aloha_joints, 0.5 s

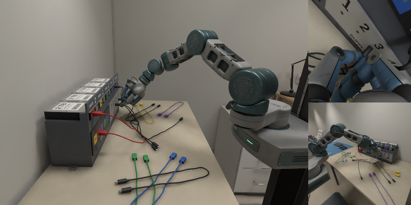R joints -31 91 54 72 -39 25 54, 653 -298 90, 66 0 -75, 3 -100 2, 0, tips 0 -6 155, -23 0 95, 0 13 155, 16 0 125. Torso joints 579. Base. Camera 574 666 434, -9 -94 -33, -100 8 3
[-0.541, 1.581, 0.945, 1.253, -0.677, 0.430, 0.943, 0.00, 0.000, -0.006, 0.155, -0.023, 0.000, 0.095, 0.000, 0.013, 0.155, 0.016, 0.000, 0.125, 0.579, 0.000, 0.000, 0.000]

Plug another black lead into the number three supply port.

[-0.544, 1.600, 0.933, 1.271, -0.690, 0.431, 0.927, 0.00, 0.000, -0.001, 0.152, -0.023, 0.000, 0.096, 0.000, -0.001, 0.146, 0.018, 0.000, 0.122, 0.580, 0.000, 0.000, 0.002]
